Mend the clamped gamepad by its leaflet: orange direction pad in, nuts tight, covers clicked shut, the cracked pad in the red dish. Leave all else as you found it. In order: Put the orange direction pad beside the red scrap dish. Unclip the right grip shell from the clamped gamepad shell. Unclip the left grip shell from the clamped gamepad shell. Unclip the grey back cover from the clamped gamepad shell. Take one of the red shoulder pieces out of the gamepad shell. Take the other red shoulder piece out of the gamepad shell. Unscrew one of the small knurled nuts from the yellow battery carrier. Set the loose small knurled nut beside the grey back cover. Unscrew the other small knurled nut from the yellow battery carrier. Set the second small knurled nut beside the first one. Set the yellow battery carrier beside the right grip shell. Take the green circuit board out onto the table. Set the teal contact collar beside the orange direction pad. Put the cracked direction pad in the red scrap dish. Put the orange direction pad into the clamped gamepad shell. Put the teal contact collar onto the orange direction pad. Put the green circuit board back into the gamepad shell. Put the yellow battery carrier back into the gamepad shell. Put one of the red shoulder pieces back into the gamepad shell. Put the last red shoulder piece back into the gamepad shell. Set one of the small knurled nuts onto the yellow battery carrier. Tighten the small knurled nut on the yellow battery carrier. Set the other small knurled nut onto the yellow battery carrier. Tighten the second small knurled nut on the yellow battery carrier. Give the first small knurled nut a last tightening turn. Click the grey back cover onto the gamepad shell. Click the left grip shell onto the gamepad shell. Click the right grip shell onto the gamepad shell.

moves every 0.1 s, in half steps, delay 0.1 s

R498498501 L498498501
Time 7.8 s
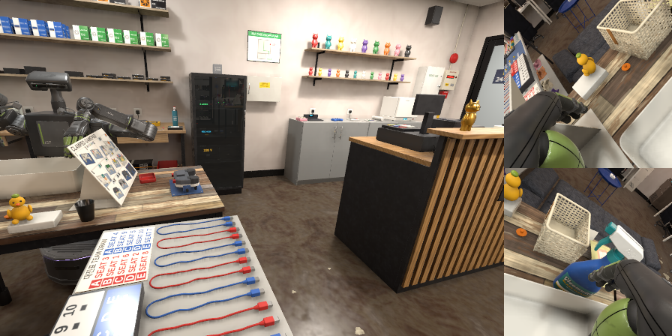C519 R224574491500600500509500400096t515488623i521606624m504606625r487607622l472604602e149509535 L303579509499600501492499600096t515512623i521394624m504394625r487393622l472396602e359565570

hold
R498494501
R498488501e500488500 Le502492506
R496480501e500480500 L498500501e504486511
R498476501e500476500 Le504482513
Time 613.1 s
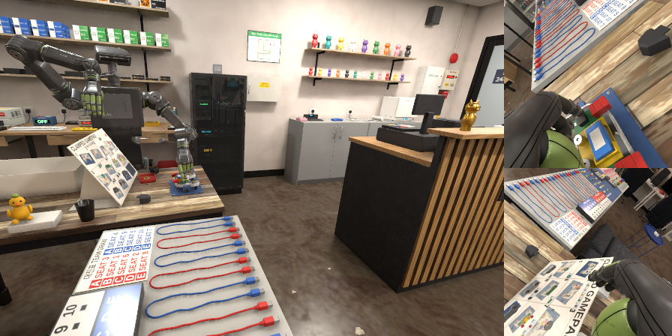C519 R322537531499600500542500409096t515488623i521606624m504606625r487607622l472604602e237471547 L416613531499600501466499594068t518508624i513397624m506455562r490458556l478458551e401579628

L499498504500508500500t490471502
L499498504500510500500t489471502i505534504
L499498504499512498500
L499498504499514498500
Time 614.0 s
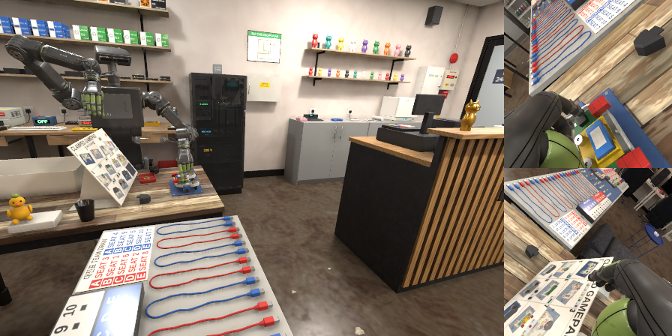C519 R322537531499600500542500409096t515488623i521606624m504606625r487607622l472604602e237471547 L416613532499600501471499596067t519508624i514396624m506455562r490457556l478458551e402579628

L499498503499510498500
L499498503501512497500t483469500
Lt488467501
L501498504500510500500
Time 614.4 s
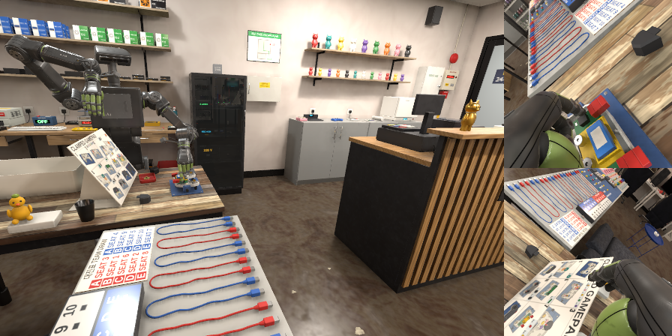C519 R322537531499600500542500409096t515488623i521606624m504606625r487607622l472604602e237471547 L416613532499600501473499596068t515509624i516397625m506455562r490457556l478458551e402578628

L499498504500510500500
hold
hold
L499500503500506500500t488471501i503533503
L499500503500502500500t488473501i503530503
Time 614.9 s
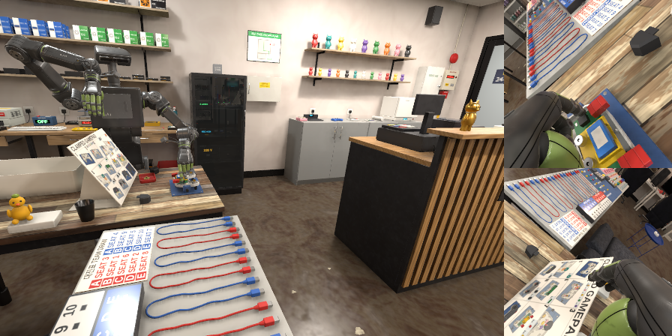C519 R322537531499600500542501409096t515488623i521606624m504606625r487607622l472604602e237471547 L417613532499600501475499597068t515509624i516398625m506455562r490457556l478458551e402578629

L497500503502500499500t488475502i503528504
L497500503502500499500t489476502i503527504
L497500503500500500500t490478502i503526504
Lt492479502
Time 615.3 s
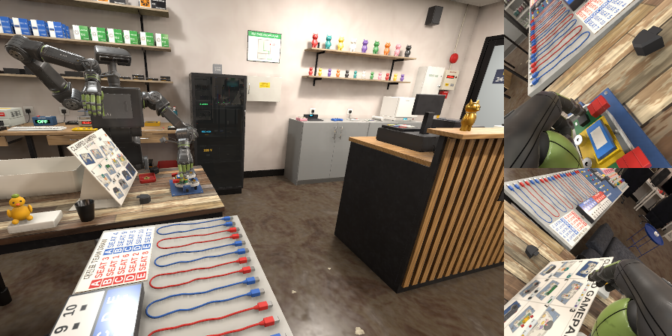C519 R322537531499600500542500409096t515488623i521606624m504606625r487607622l472604602e237471547 L416613532499600501471499596068t513509624i517397625m506455562r490457556l478458551e402578628

Li502525504
L499500503502504499500t494480502
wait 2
L499500503499502498500t495480503i501524504
hold
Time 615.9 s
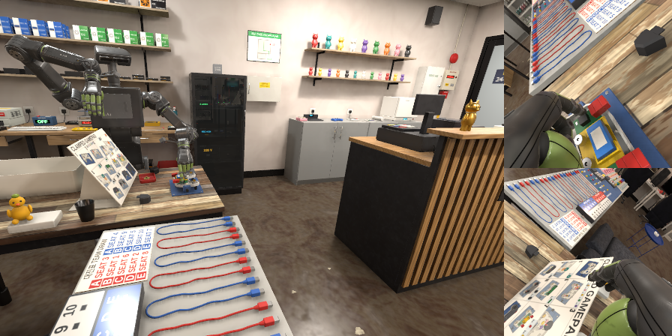C519 R322537531499600500542500409096t515488623i521606624m504606625r487607622l472604602e237471547 L416613532499600501470499595068t512509624i517397625m506455562r490457556l478458551e402579628

L499498503502500499500t497480503
hold
L498498501500498500500
L496498501500498500500t499481503i500524504
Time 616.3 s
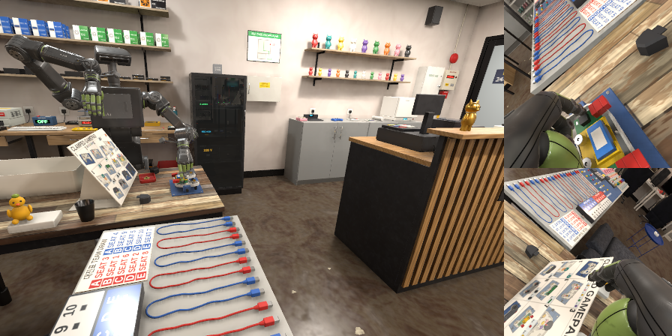C519 R322537531499600500542500409096t515488623i521606624m504606625r487607622l472604602e237471547 L416613532499600501468499595068t512509624i517397625m506455562r490457556l478458551e402579628

hold
Lt501481503i499524503
hold
L499498503t502480503
Lt503478503i499525503
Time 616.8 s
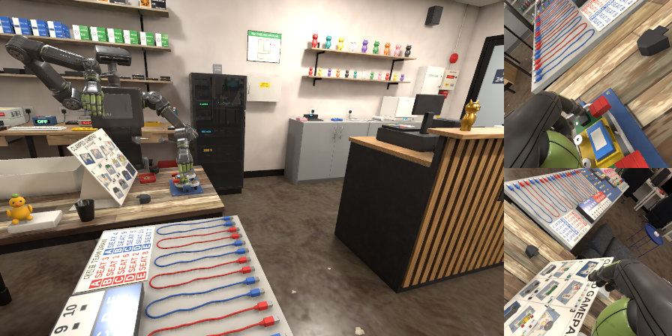C519 R322537531499600500542501409096t515488623i521606624m504606625r487607622l472604602e237471547 L416613532499600501467499594068t511509623i517398625m506455562r490457556l478458551e401579628

L499498503500498500500t503477503i499526503
L499498503500496500500t503477503
L497498503500494500500t504477503i500527503
L499498503500494500500
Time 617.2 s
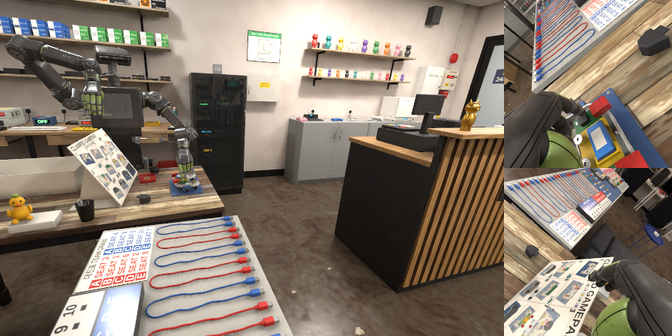C519 R322537531499600500542500409096t515488623i521606624m504606625r487607622l472604602e237471547 L416613532499600501466499594068t513509623i516398625m506455562r490457556l478458551e401579628

L498498501502496499500
L498498501502496499500
hold
hold
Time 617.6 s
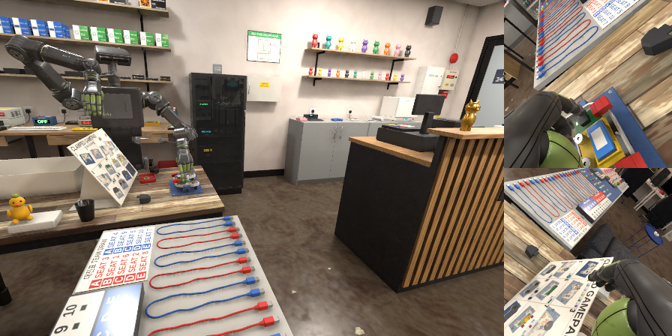C519 R322537531499600500542500409096t515488623i521606624m504606625r487607622l472604602e237471547 L416613532500600501463499593068t514510623i516398625m506455562r490457556l478458551e401579628

L497498503500500500500
L499498503500502500500
L499498503501504502500t504476503i499526503
L499498503500504500500t503482503i499520503
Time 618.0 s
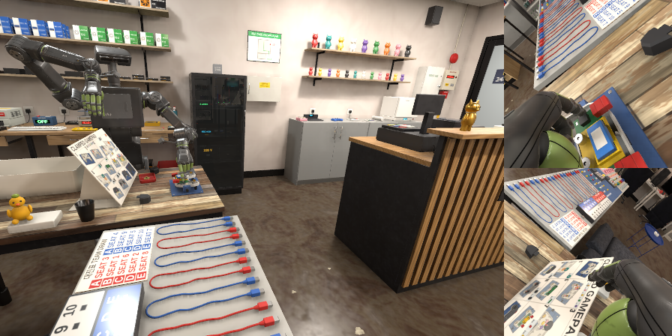C519 R322537531499600500542500409096t515488623i521606624m504606625r487607622l472604602e237471547 L416613532500600501464499593068t514509623i516398625m506455562r490457556l478458551e401579628

Lt500494502i500507502
Lt499501500i501499500
Lt498503499i501497499
L498498501t499504499i501496499
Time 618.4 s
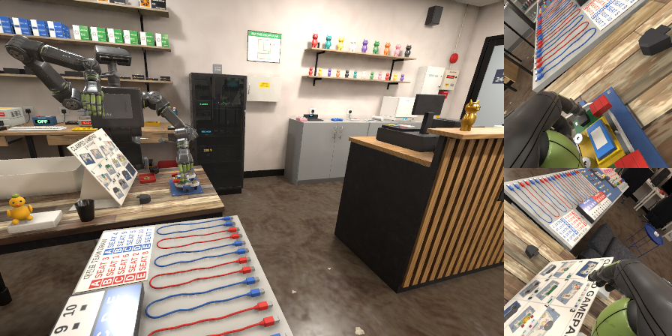C519 R322537531499600500542500409096t515488623i521606624m504606625r487607622l472604602e237471547 L416613532500600501466499594071t515511623i516396624m506455562r490457556l478458551e401579628

Lt500503499i500497499m500501505r500502503l501502502
Lt501501500i499499500m500502507r500501503l501503503
L498496501500500500500t501499500i499501500m500501508r500502507l501502505
Lt501498501i499502501m500500506r500500504
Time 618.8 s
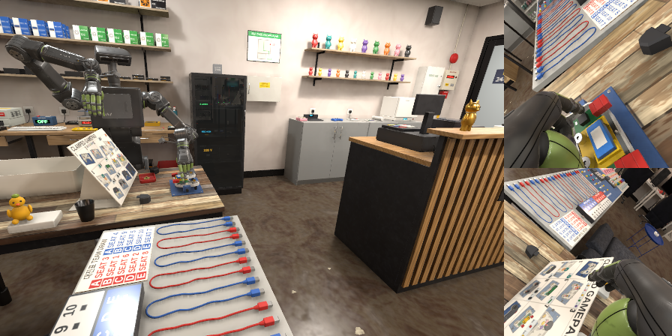C519 R322537531499600500542500409096t515488623i521606624m504606625r487607622l472604602e237471547 L416613532500600501465499594074t514514622i516393623m506457568r490458559l479461554e401579628

L497496499m500500505r500500503l500500503
Lr500500502
L498490501r500500502l500500502
L498482501r500500502
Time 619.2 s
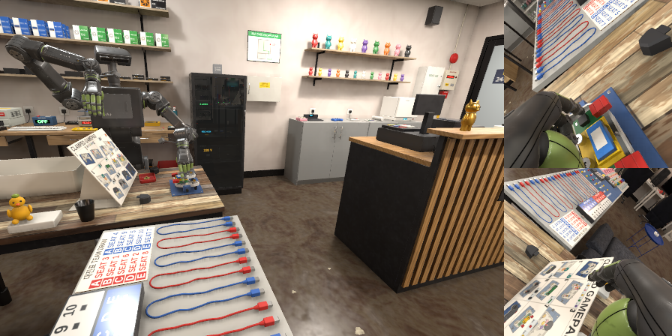C519 R322537531499600500542500409096t515488623i521606624m504606625r487607622l472604602e237471547 L416613532499600501465499594072t515512623i515394624m506457574r490459563l478461557e401579628

L500470500r500500502l501500502
L498466501
L498474501r500501501
Lr500501501
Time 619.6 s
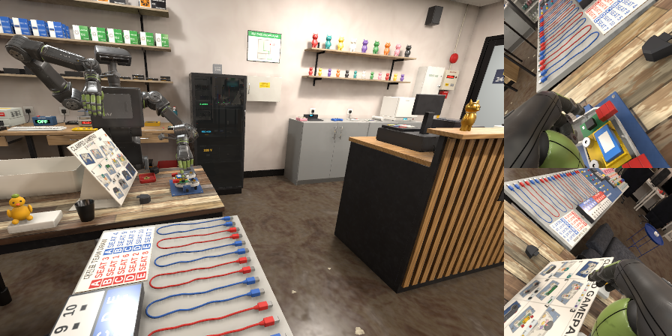C519 R322537531499600500542500409096t515488623i521606624m504606625r487607622l472604602e237471547 L416607532500600501466499594072t515512623i515394624m506457574r490459565l479461559e402578627

hold
hold
L499498503500498500500t500489502i500517502
L499498503500496500500
L499498504500496500500t500487501i500515501
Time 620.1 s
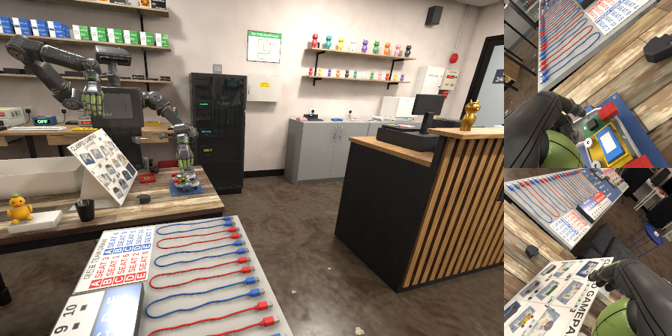C519 R322537531499600500542500409096t515488623i521606624m504606625r487607622l472604602e237471547 L416607532499600501465499594062t515507624i515404626m506457574r490460566l479461559e402577627

Lt500490500i500510500
L499496503500496500500t500492499i500511499
L497496503t500491500i500511500
L497498503500496500500t500490500i500512500
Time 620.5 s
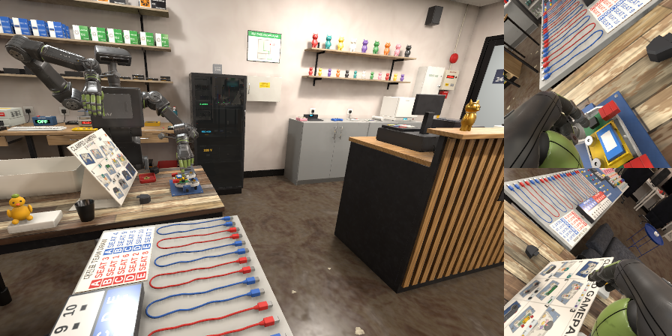C519 R322537531499600500542500409096t515488623i521606624m504606625r487607622l472604602e237471547 L417607532499600501462499592041t515494625i515419625m506457574r490460566l479461559e402578627

L499498504t500489500i500512500
L499496503500496500500t500491500i500511500
L499496503t500491500i500505500
L497496503500496500500t500490500i500504500
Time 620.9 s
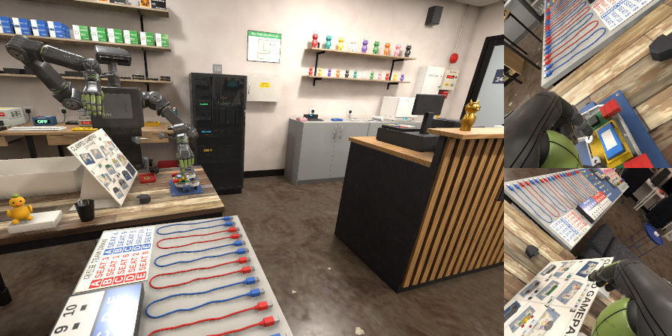C519 R322537531499600500542500409096t515488623i521606624m504606625r487607622l472604602e237471547 L417607533499600501460498591023t515482625i515433626m507457574r490460566l479461559e402578628

L499498504t500499500
L499498504499496498500t500495498i500508498m500500499r500500499l500500499
L499498504499496498500t500495500i500501500m500500501r501500500l500499500
L499498503500496500500t500492499i500505499m499500500r500500499
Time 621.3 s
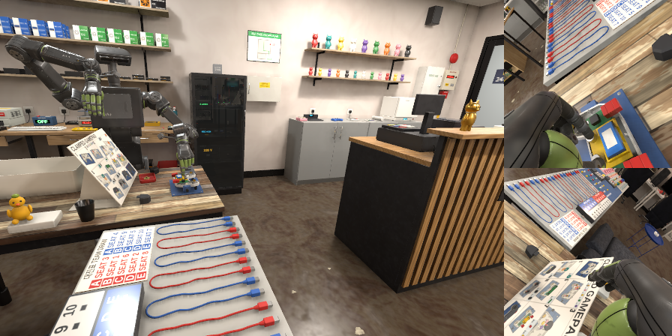C519 R322537531499600500542500409096t515488623i521606624m504606625r487607622l472604602e237471547 L417607533499600501457499590013t515476624i515438625m507457573r490460566l479461559e402578628

L499498503500496500500t501487497i502510497m500500497r500500497l500499498
L499496503500496500500t500499500i500497500m500499500r500500501l500501500
L497496503i499494501m500500501r500500501l500501501
L497496503500496500500m500500502l500500501
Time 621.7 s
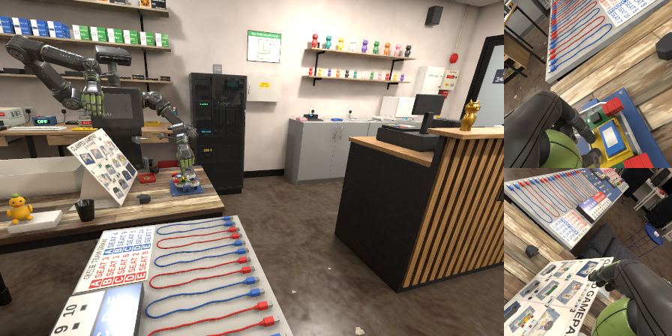C519 R322537531499600500542500409096t515488623i521606624m504606625r487607622l472604602e237471547 L417607534499600501454499589004t516467623i516441624m506456573r490460565l478461559e402579628

L499498503
L499498503500496500500
L499498504
L497498505500496500500
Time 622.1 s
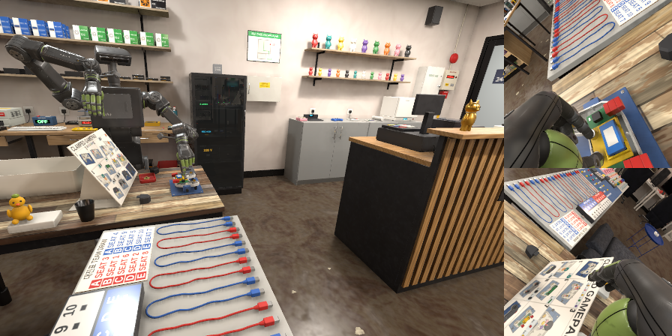C519 R322537531499600500542500409096t515488623i521606624m504606625r487607622l472604602e237471547 L417607534499600501452499588010t515471624i515436625m506456574r490460566l478460559e402579628

L499498504
L499498503500496500500
hold
L499496503501496497500
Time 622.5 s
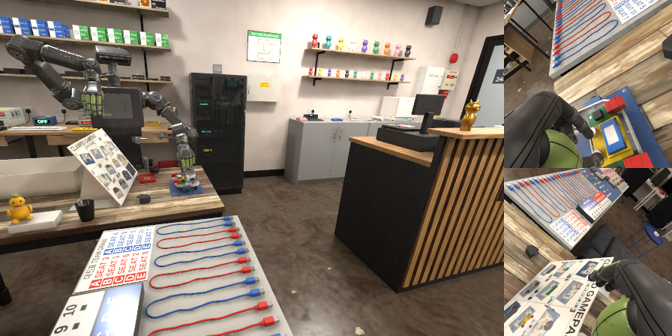C519 R322537531499600500542500409096t515488623i521606624m504606625r487607622l472604602e237471547 L417607535499600501450498586010t515471624i515436625m506456574r490460566l478460559e402579629

L499496504
L497496503500496500500
L497498505
L499498503500496500500
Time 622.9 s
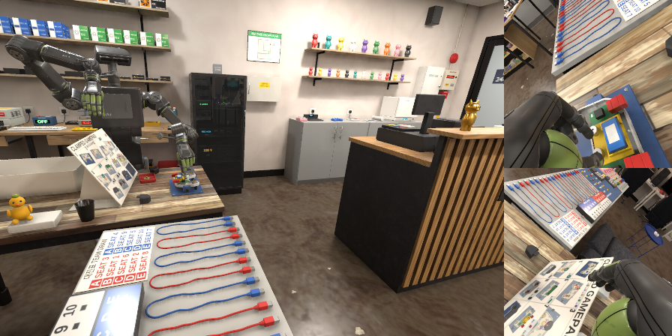C519 R322537531499600500542500409096t515488623i521606624m504606625r487607622l472604602e237471547 L417607535499600502447498585010t515471624i515436625m506456574r490460566l478460559e401579629

L499498503500496500500
L499496503500496500500
L499496504500496500500
hold
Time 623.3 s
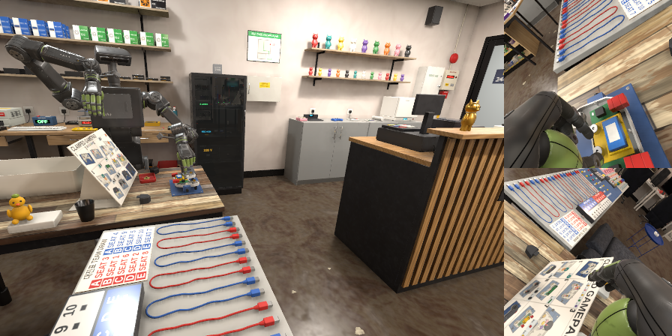C519 R322537531499600500542500409096t515488623i521606624m504606625r487607622l472604602e237471547 L418607536499600502445498583010t515471624i515436625m506456574r490460566l478460559e401579629

L499498503500496500500
L499498503
L497498503500496500500
L499496504
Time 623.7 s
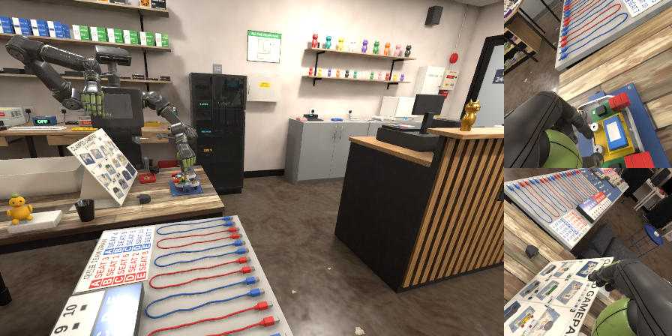C519 R322537531499600500542500409096t515488623i521606624m504606625r487607622l472604602e237471547 L418607536499600502443498582010t515471624i515436625m506456574r490460566l478460559e401580629

L499496504499496498500
L499498504499496498500
L497498503500496500500
L499498503
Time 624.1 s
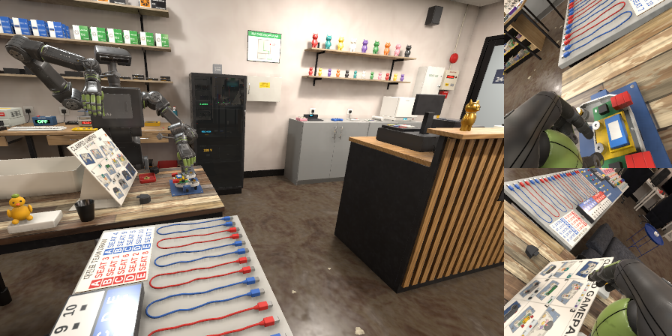C519 R322537531499600500542500409096t515488623i521606624m504606625r487607622l472604602e237471547 L418607537499600501441499580010t515471624i515436625m506456574r490460566l478460559e401580629

L499498503500498500500
L499498503500498500500
hold
hold
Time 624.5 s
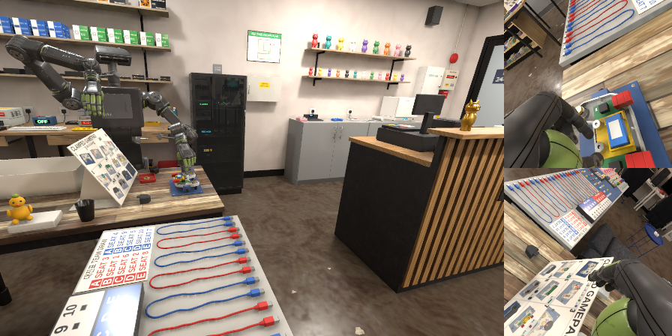C519 R322537531499600500542500409096t515488623i521606624m504606625r487607622l472604602e237471547 L418607537499600502439498579010t515471624i515436625m506456574r490460566l478460559e401580629

L498502501t500497500i500502500
L498510501t500492498i501507498m500500498r500500498l501500499
L498516501t500496499i500502499m499500500r499500500l501500500
L496518501t500502501i500498501m500500501r500500501
L496512501t500505501
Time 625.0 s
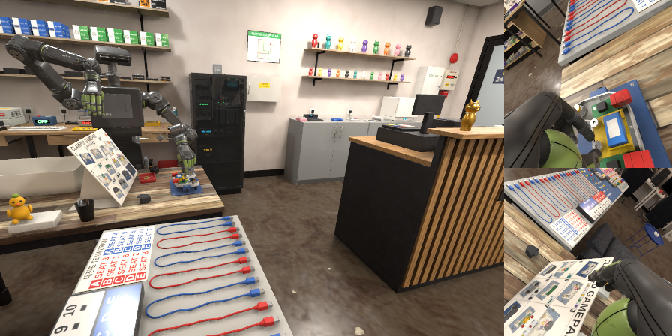C519 R322537531499600500542500409096t515488623i521606624m504606625r487607622l472604602e237471547 L418610537499600502439498579002t515465623i516441624m506457573r490460565l479460559e400581630

L498506501
hold
hold
Lt499503501
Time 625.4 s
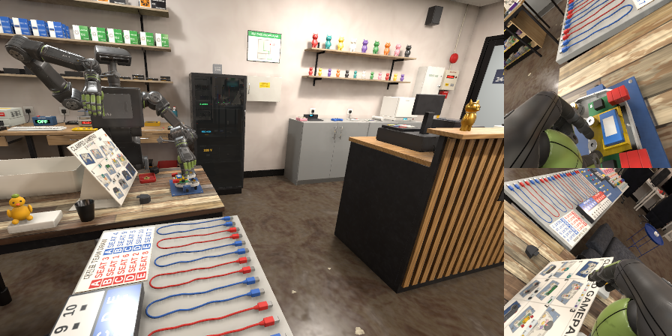C519 R322537531499600500542500409096t515488623i521606624m504606625r487607622l472604602e237471547 L418612537499600502439498579007t516468624i516436626m506457574r490460566l479460559e400582630

hold
L499498503500498500500t499502501i500502500
L499498504500486500500t500497499i501507498m500500499r500500499
L499498504499474498500t500501500i500502499m499500500r500500499
L499498503499482498500t500493498i501508497m500500499
L498498501500502500500t502482494i503518493m500500497r500500497l500500498e507494502
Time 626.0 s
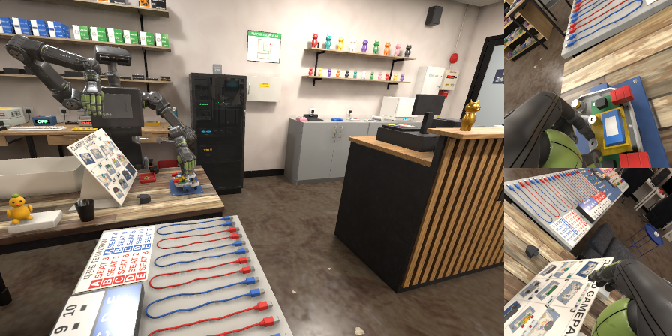C519 R322537531499600500542500409096t515488623i521606624m504606625r487607622l472604602e237471547 L418612538499600502432498573004t516467624i516439625m506457574r490460566l479461559e398583629

L498498501500542500500t504469486i506531485
L498496501500580500500t505462479i508538477m500500497r500500497l500500497
L500496500498596501500t505465481i507535479m500500497r500500497
L500496500498600501500t504470485i507532483m500500497r500500497l501499498
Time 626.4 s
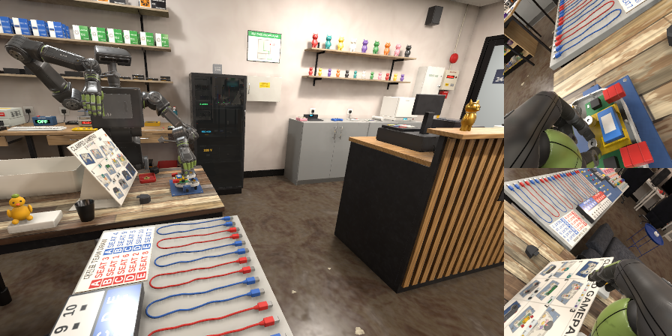C519 R322537531499600500542500409096t515488623i521606624m504606625r487607622l472604602e237471547 L418612537499600502454498589000t516463623i516441624m506456571r490460563l479460557e403579632

L499496498500598500500t503474488i505528487m500500497r500500497l501499498
L499496498500594500500t502479491i504523490l500500498
L499496498498566501500t501490497i502510497m500500499r500500499l500501500
L502496499t500500499i499500500m500500502r500500502l500501501
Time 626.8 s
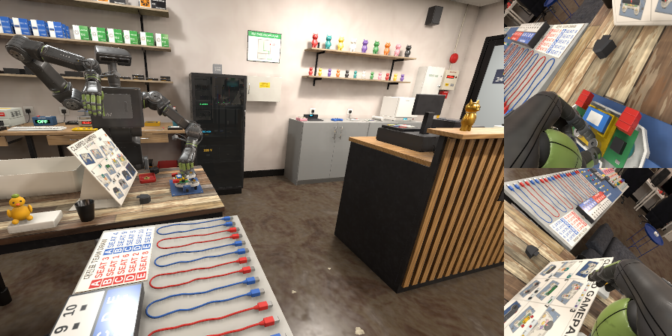C519 R322537531499600500542500409096t515488623i521606624m504606625r487607622l472604602e237471547 L419612537500600501524499597000t515464623i517441625m506456568r490460560l479460554e408572630

L503496501500476500500t501502500i499497500m500500502r500500502
L503498503500432500500i498497499l500500501e491524530
L502498506500408500500t500501500i499498499
L497498505500402500500e476538517
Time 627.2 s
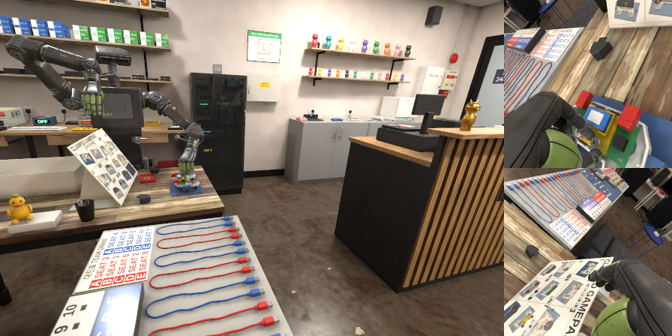C519 R322537531499600500542501409096t515488623i521606624m504606625r487607622l472604602e237471547 L419612537500600501513499599004t516466623i516439625m506456569r490460561l479461555e407573632

L495496504499400498500t500499500i500500501m500500504r500500504l500500504
L490496501499398498500t501488497i502512497m500500502r500499503l501500502
L491496499499420498500t502476491i504523491m500500499r499499499l501500500
L493498498500462500500t505464481i507535480m500500497r500500497l501500497
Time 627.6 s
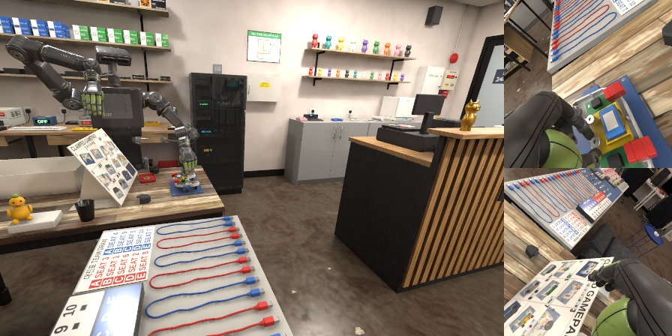C519 R322537531499600500542500409096t515488623i521606624m504606625r487607622l472604602e237471547 L419612538499600501443499582002t516465623i516440624m507456572r491460564l479461558e401581632

L493498498500514500500t507461477i507536477m500500497r500500497
L494496496500564500500t509464480i506535479m500500497r500500497l500500498
L495496497503594501500t510469483i506531482m500500497l500499498
L485496499501602502500t503520508i498493504m500500503r500500502l500500502
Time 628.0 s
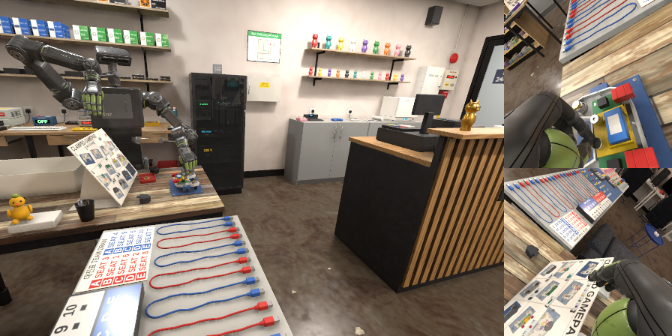C519 R322537531499600500542501409096t515488623i521606624m504606625r487607622l472604602e237471547 L420612538500600501445499584000t512447616i517447622m507456568r490460561l479461555e401581632

L485496501501600502500i498491504
L488496502501600502500i499494502
L492500503499586503500t505521505i499493500m500500502r500500502l500500502
L497502499499550503500t506516503m500500502r500500502l500500502
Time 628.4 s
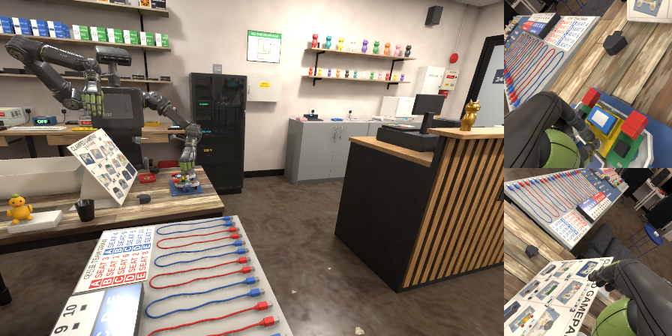C519 R322537531500600500542500409096t515488623i521606624m504606625r487607622l472604602e236471547 L419611537501600501515499599000t511460622i515439626m507456571r490460562l479461557e407573631

L501500497498504501500
L503498501500452500500t501501500m499500502r500500502l500500502
L502498506500418500500t499497499e486530534
L501498508500404500500i500498500m500500501
